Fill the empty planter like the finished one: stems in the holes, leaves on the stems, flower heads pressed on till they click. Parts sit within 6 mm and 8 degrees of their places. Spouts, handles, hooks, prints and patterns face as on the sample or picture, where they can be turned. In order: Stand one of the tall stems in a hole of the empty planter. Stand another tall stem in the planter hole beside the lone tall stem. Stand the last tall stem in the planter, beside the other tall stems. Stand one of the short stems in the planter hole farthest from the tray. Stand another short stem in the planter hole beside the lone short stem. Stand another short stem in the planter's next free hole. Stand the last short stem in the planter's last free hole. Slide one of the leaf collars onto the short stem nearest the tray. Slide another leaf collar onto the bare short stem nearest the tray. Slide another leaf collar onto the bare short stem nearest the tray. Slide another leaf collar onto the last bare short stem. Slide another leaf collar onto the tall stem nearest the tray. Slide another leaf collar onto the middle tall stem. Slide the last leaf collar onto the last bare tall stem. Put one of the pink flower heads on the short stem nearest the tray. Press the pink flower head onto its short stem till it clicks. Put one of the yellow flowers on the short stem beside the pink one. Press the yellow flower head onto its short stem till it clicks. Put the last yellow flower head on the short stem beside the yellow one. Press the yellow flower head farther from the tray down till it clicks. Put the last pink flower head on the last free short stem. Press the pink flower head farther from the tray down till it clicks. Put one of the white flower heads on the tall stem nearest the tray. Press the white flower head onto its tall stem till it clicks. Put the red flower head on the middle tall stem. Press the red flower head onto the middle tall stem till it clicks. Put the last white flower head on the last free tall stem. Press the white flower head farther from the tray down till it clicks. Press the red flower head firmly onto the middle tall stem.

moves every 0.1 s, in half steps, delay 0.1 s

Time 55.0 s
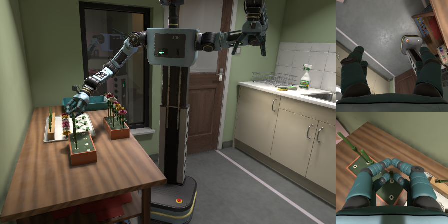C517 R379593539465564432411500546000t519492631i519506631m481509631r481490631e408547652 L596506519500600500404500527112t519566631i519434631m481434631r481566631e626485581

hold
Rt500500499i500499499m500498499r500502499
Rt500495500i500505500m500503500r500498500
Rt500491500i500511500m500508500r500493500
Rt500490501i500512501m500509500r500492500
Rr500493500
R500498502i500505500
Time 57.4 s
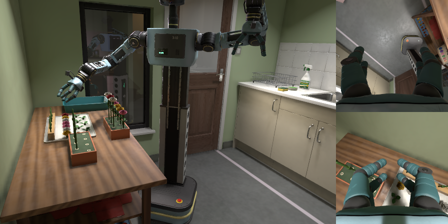C517 R359577563449564442425501566021t519481631i519519631m481519631r481481631e403536669 L596506519500600500404500527112t519566631i519434631m481434631r481566631e626485581

R413528593500548500500e529522517
R413532593502548500500e526522507
R413534591502548500500e522522499
R413538591502546500500e518522495
R413538589500544502500e512520488
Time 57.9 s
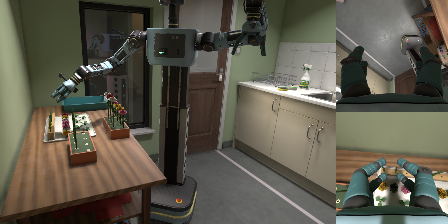C517 R340583583433565463451501587021t519481631i519519631m481519631r481481631e408540673 L596506519500600500404500527112t519566631i519434631m481434631r481566631e626485581

R413540589500542502500e508516484
R413542587500538502500e503512480
R417546584500534500500e497510476
R424550576500528500500
R442548558500518500500e501516472
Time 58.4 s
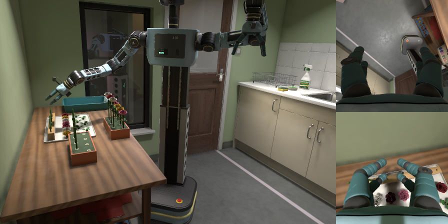C517 R321592601426564482477501597021t519481631i519519631m481519631r481481631e410543670 L596506519500600500404500527112t519566631i519434631m481434631r481566631e626485581

R463544539e509522472
R483532521e511520478
hold
hold
hold
